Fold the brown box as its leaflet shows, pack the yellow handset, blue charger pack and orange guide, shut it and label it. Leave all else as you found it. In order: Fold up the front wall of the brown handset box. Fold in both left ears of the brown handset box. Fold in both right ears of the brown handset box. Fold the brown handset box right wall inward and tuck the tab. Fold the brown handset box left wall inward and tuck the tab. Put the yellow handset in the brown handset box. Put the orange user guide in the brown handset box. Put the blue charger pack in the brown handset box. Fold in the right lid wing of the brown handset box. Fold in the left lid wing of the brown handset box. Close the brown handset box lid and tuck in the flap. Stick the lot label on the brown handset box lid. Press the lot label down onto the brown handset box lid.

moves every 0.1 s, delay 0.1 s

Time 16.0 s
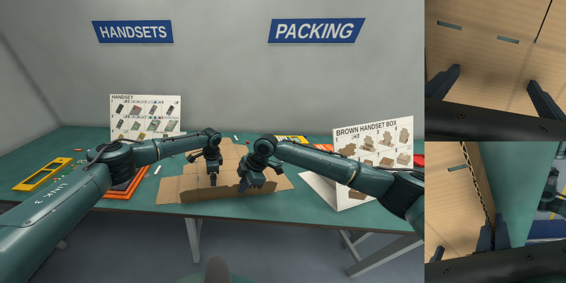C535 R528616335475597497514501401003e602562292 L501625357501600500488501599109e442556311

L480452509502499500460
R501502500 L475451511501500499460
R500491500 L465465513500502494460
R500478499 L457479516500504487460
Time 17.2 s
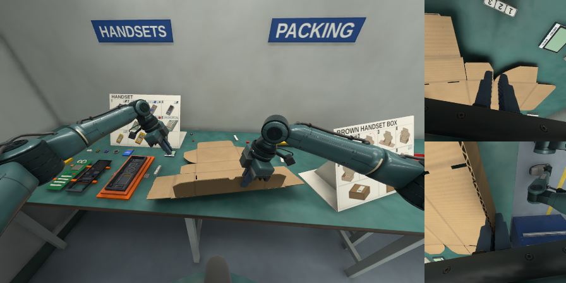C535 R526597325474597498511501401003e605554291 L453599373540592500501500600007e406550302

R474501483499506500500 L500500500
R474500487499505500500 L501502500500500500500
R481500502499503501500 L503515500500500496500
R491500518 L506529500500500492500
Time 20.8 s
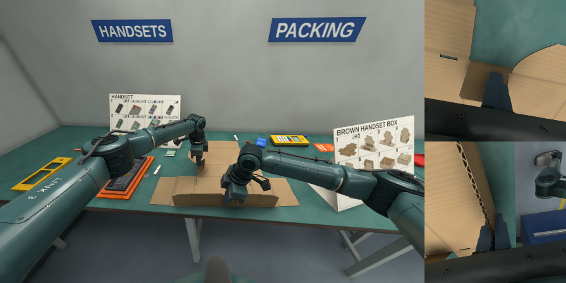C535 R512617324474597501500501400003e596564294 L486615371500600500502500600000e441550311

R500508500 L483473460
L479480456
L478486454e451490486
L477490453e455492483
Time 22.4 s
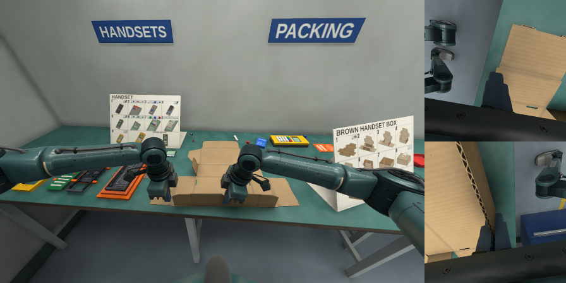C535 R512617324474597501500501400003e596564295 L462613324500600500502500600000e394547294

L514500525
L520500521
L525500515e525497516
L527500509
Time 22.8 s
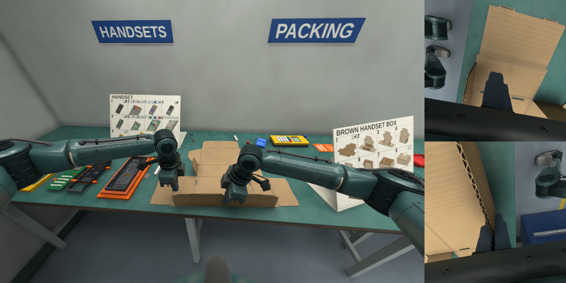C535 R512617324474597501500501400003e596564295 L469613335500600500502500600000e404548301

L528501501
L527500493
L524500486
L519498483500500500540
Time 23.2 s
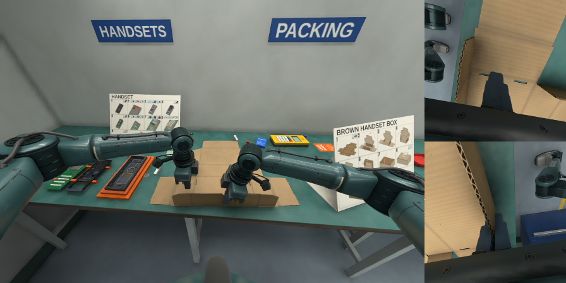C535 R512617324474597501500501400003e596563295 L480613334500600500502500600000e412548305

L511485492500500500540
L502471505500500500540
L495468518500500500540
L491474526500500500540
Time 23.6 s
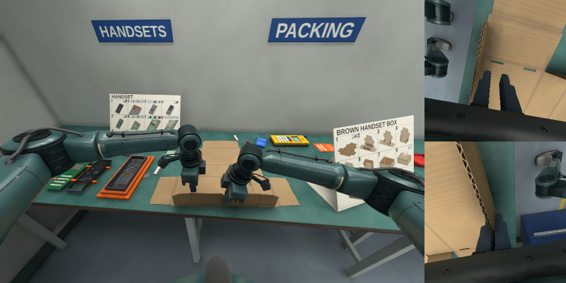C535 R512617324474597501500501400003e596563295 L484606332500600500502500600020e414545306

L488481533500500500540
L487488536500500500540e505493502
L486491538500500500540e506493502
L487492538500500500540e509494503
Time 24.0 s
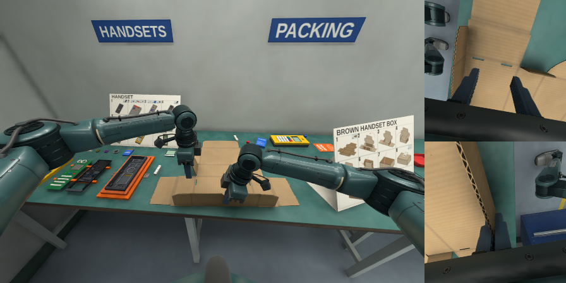C535 R512617324474597501500501400003e596564295 L479598347500600500502500600061e416541307

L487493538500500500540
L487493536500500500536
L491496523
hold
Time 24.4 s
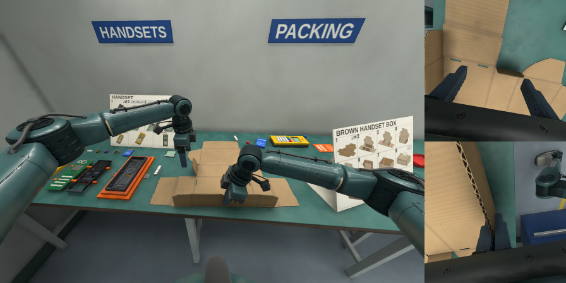C535 R512618324474597501500501400003e596564295 L474595360500600500502500600092e420540308

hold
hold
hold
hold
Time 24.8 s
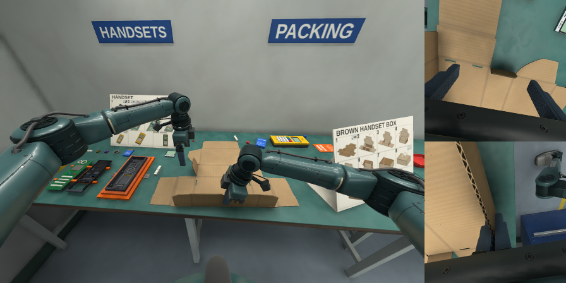C535 R512618324474597501500501400003e596564295 L474595362500600500502500600110e421540309

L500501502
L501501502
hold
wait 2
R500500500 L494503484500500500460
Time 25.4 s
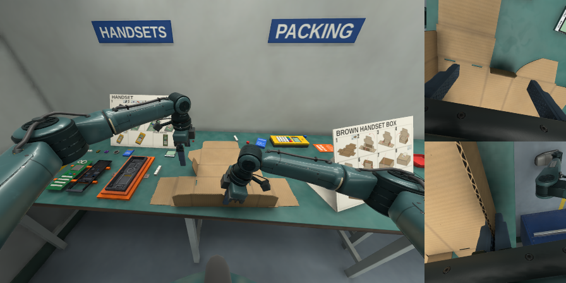C535 R512618324474597501500501400003e596564295 L474595362500600500502500600110e421540309

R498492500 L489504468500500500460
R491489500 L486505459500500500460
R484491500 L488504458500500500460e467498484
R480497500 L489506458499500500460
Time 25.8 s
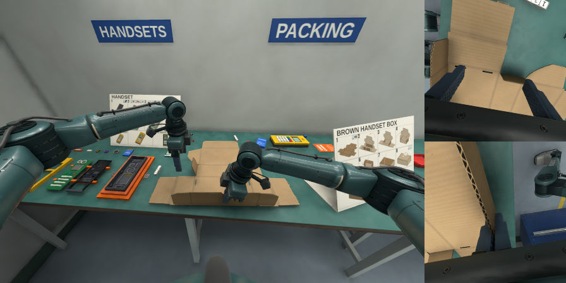C535 R511615324474597501499501400003e595563295 L470596352500600501502499600090e411541305

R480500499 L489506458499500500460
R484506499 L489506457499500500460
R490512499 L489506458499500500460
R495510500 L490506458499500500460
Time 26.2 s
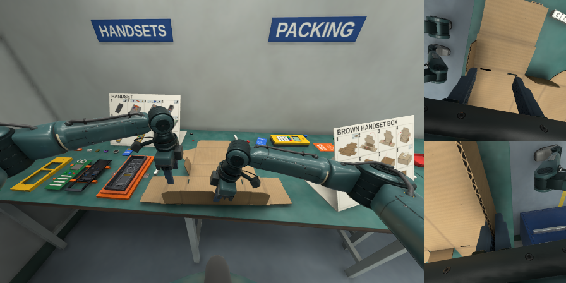C535 R503615324474597501500501400003e588564299 L465597332500600501502499600049e397541296

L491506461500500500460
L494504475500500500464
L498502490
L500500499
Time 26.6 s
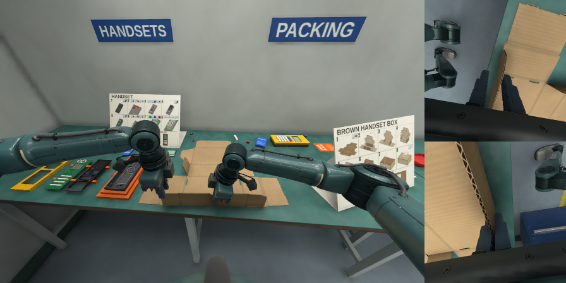C535 R502616324474597501500501400003e587564299 L462599319500600501502499600018e391542292

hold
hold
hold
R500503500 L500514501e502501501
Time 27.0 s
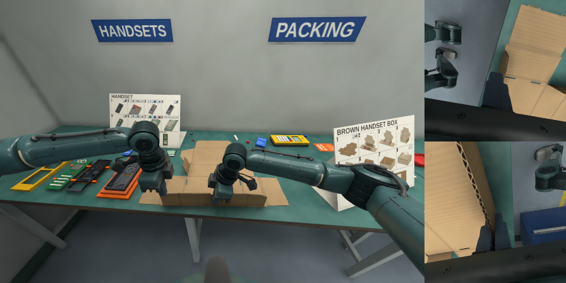C535 R502616323474597501500501400003e587564299 L462599319500600500502500600000e391542292

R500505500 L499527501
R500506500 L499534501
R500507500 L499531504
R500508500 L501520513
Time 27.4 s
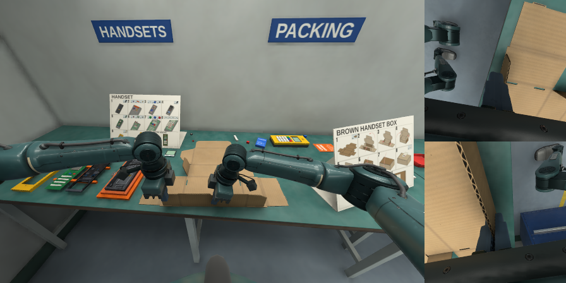C535 R502617324474597501500501400003e587565299 L462610319500600500502500600000e392546292

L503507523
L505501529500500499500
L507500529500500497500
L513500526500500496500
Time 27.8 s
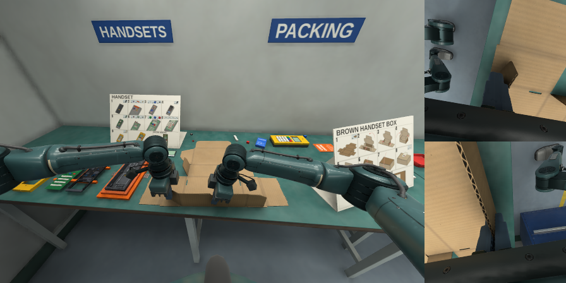C535 R502617324474597501500501400003e587565299 L463613328501600500502500600000e396548296

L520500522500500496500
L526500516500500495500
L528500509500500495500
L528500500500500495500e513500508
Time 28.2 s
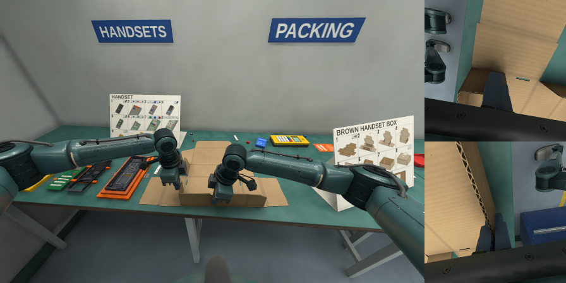C535 R502617324474597501500501400003e587565299 L470613336506600500502500600000e401549299

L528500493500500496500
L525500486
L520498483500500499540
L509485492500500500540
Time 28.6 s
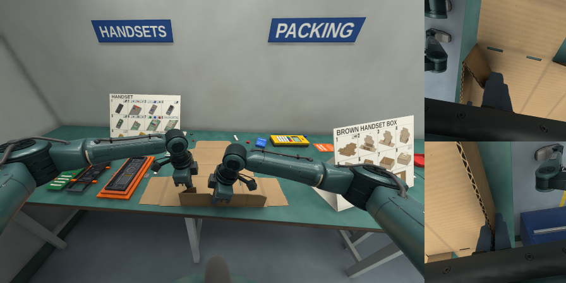C535 R502617324474597501500501400003e587565299 L482613333511599499502500600000e407549303

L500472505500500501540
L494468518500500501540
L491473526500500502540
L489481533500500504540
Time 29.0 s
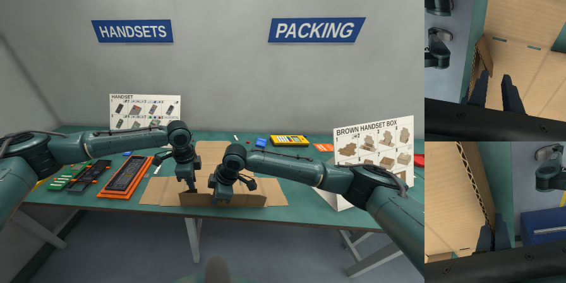C535 R502617324474597501500501400003e587565299 L483604334511599500502500600027e408545304

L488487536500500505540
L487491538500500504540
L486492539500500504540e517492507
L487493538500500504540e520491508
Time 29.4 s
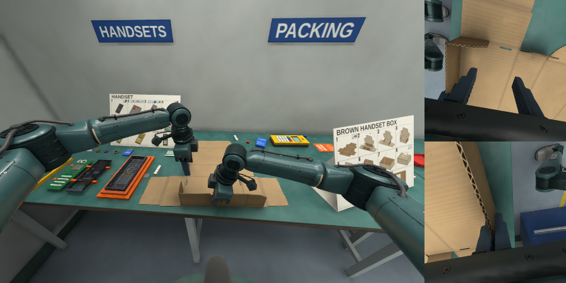C535 R502617324474597501500501400003e587565299 L478597348505600500502500600063e413542306

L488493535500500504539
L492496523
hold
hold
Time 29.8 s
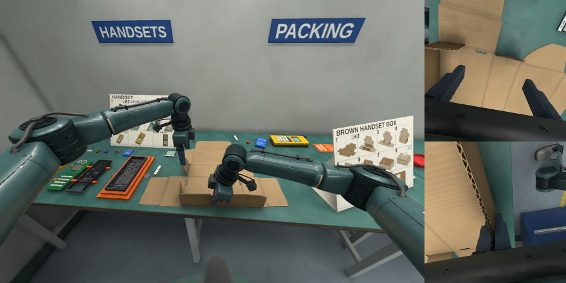C535 R502618324474597501500501400003e587565299 L474595362500600499502501600099e421540309

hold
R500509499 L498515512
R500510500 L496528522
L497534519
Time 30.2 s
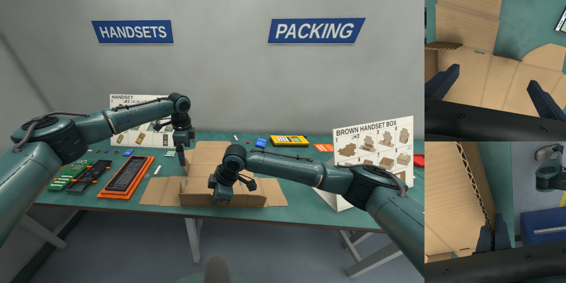C535 R502618324474597502500502400003e587565299 L473598365500600500502500600110e424543310

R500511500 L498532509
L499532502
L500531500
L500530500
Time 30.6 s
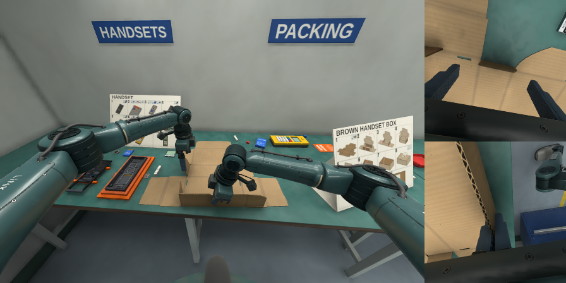C535 R502618324474597501500501400003e587565299 L473610368500600500502500600110e426548310

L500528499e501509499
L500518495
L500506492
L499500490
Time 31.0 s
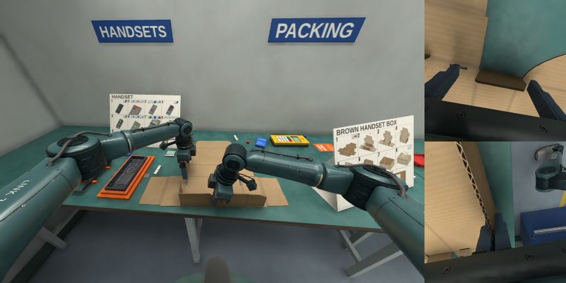C535 R502617324474597501500501400003e587565299 L473620367500600500502500600110e426551310

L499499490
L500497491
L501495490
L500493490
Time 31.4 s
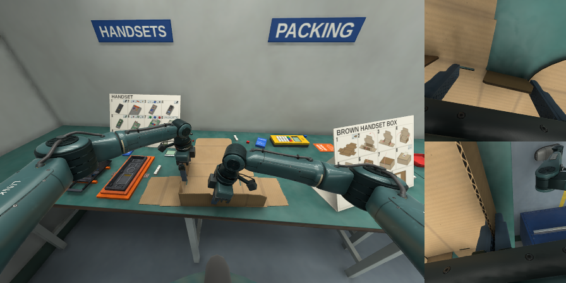C535 R502617324474597501500501400003e587565299 L472618364500600502502498600110e422551308

L500492490
L500491488
L499489485495500500500
L499489483494500500500
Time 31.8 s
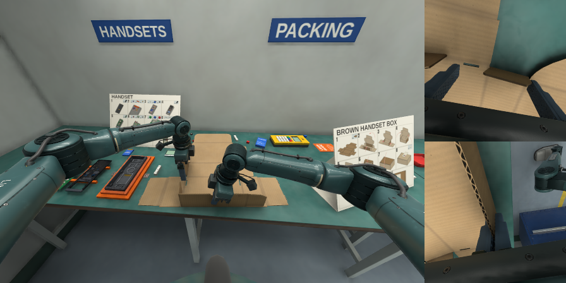C535 R502617323474597501501501400003e587565299 L472613361500600503502497600110e418548308

L499490481493500500500
L499493480493500500500
L500494479493500501500
L500497478
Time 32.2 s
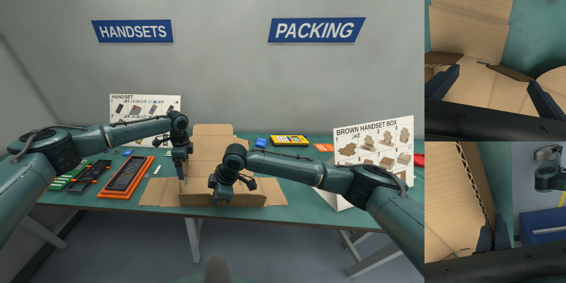C535 R502617324474597501501501400003e587565299 L472608356500600499502501600110e415546307

L500499478495500500491
L500502477
L501505478496500500480
L501510480498500500500e492502496
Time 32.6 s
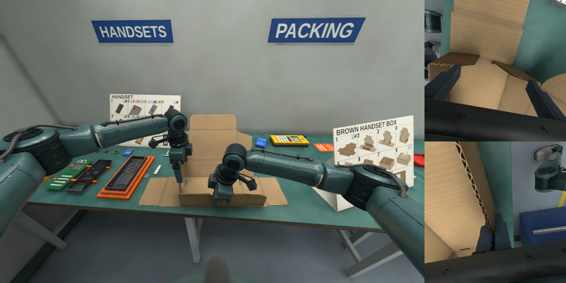C535 R502617324474597501501501400003e587565299 L472604348500600497502503600098e410545305

L500514483500500500482e492502496
L500516487500500500500
L500515491500500500500
hold
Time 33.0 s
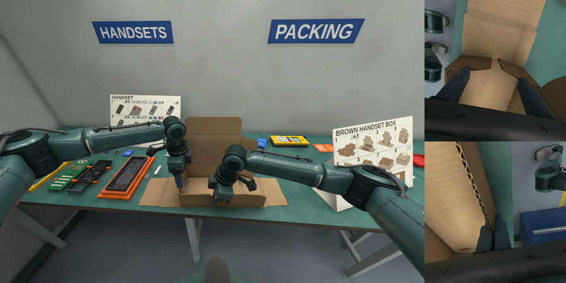C535 R502618324474597501501501400003e587565299 L472607342500600501501499600075e408545304

L499512496498501500500
hold
hold
R500507501499500499511 L499512496498500500500
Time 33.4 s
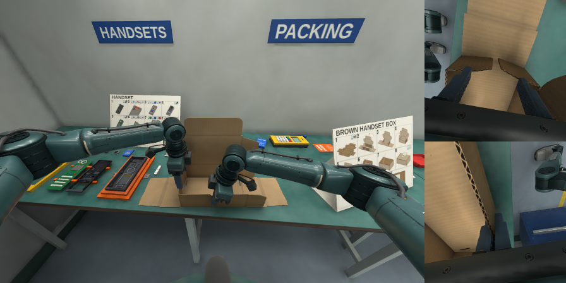C535 R502618324474597501501501400003e587565299 L472607342500600502502498600074e407545303

R500504501
R499499501
R500490500500500501530 L499512497
R500479500
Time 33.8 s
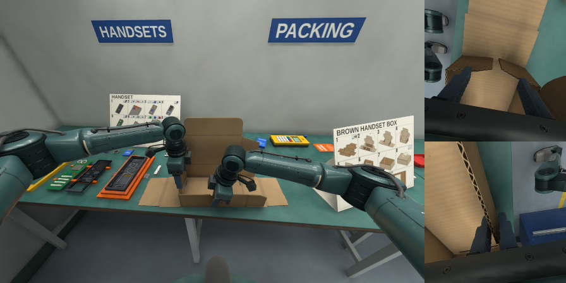C535 R502618323475597500501500400014e587565299 L472607341500600501502499600075e407545303

R501470501
R505466502
R512469503500501499540
R523480506499504496540
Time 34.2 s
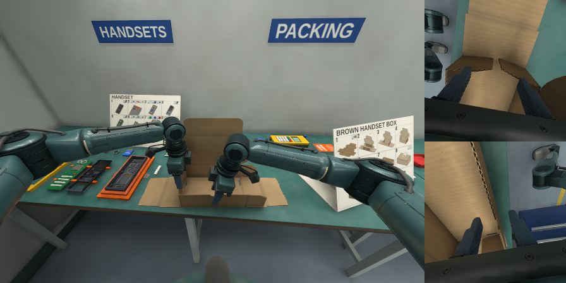C535 R503607324474597501501501400044e588560300 L472607341500600500502500600075e407545303

R533491508498507493540
R538498508498508492540e519487493
R538500509499508492540e519489492
R538500509499507492500
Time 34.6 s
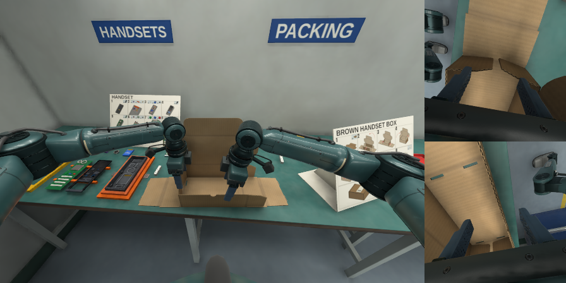C535 R517601327483599501491500400084e596554297 L472607341500600500502500600075e407545303

R538500509499507493500
R539500508499507493500
R538501508499507493500
R535504508499507493500
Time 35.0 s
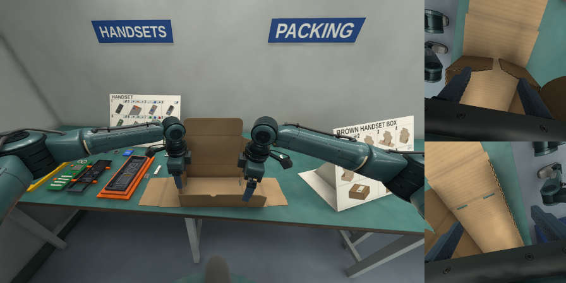C535 R531601329492600501482500402110e602552294 L472606341500600500502500600075e407545303

R531509507499507494500
R524516504499506496500
R518522502500505498500
R514525501500505500500
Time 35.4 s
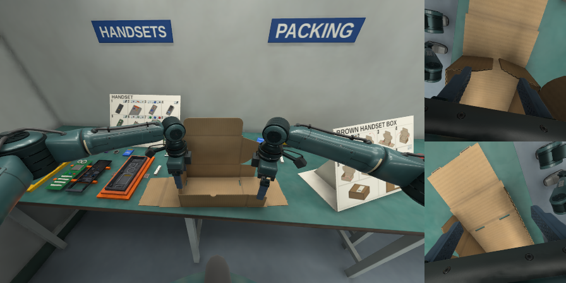C535 R544604332500600500472500404110e607552290 L472606341500600500502500600075e407545303

R512524503500506500500
R510517513500510500500
R507508523500515500500
R503502526500522500500e490498509
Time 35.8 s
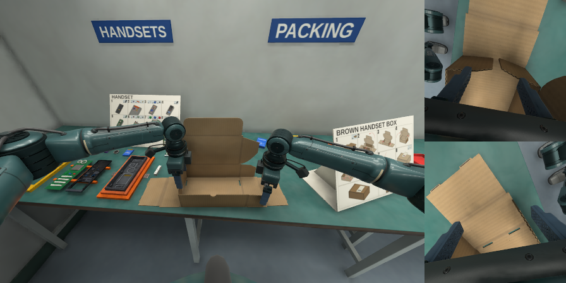C535 R550613334500600500463501407110e609556288 L472606341500600500502500600075e407545303

R500501523500529500500
R493500516500532500500
R487500508500533500500
R480500497500533500500
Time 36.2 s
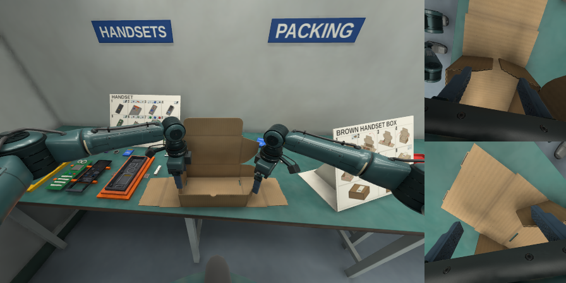C535 R549613343500600500427500432110e603556292 L472607341500600501502499600074e407545303

R477501488500533500500
R478501481500532500500
R481501476500530500500e499503500
R484501472500527500500
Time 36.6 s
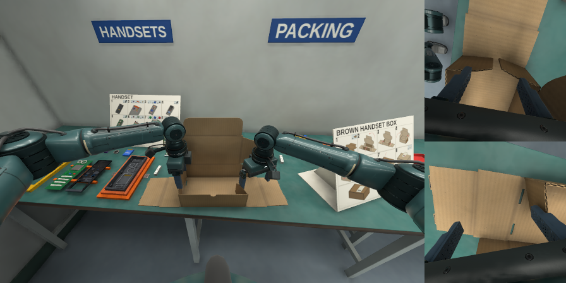C535 R541613337501600500404501472110e601559293 L472607341500600500502500600075e407545303

R488499473500524501500
R496488484503515501500
R504477498507506500500
R508470505509501500500
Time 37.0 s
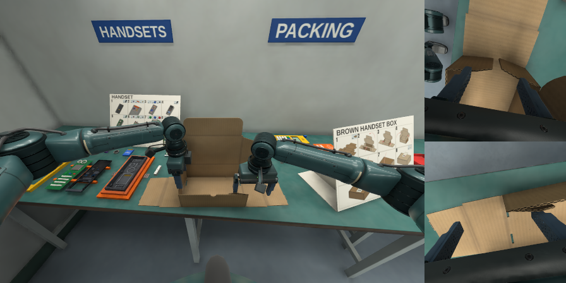C535 R537610328501600504400501500110e604558291 L472606341500600500502500600075e407545303

R508471505508499500500
R506482503505499500500
R502494502
hold
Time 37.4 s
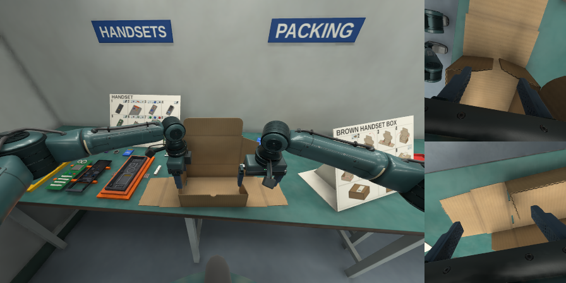C535 R540600330501599514400501500110e607554290 L472606341500600500502500600075e407545303

hold
hold
hold
R500501501
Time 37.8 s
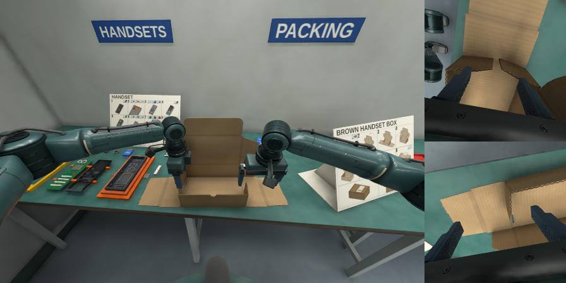C535 R540600330501599514400501499110e606554290 L472606341500600500502500600075e407545303

hold
R500501501
hold
R500501501
hold
R509504507501500502500
R524509519503501506500
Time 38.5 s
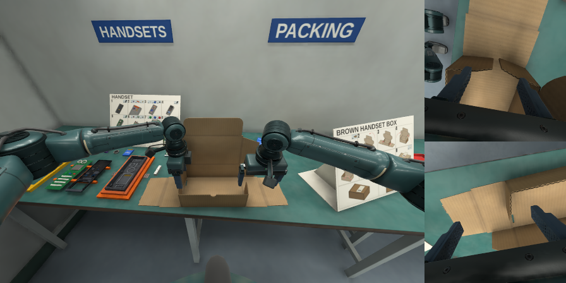C535 R541601331500599514400500499110e608555289 L472606341500600500502500600075e407545303

R537513528504501508500
R540514530505500509500e525503473
R540514530506500509500e521502475
R540514530506500509500e517502478
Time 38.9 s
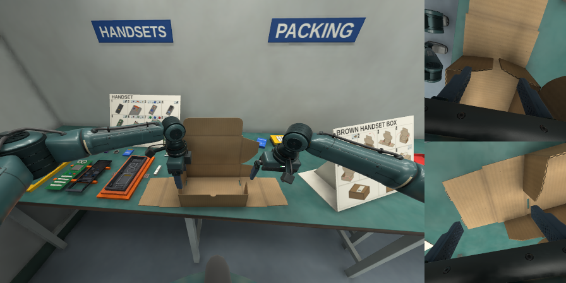C535 R557607343487597521401487499110e617556279 L472607341500600500502500600075e407545303

R534516534506500509500
R525519540505501509500
R513521541504501507500
R501519539504501506500
